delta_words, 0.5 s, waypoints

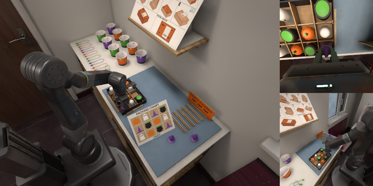R -141 805 564, 0 100 0, 54 0 -84, 26. Base. Camera 883, -3 78 63, 100 4 0

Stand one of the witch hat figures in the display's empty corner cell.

R down 29 tipaway 0 open 15 B500500500
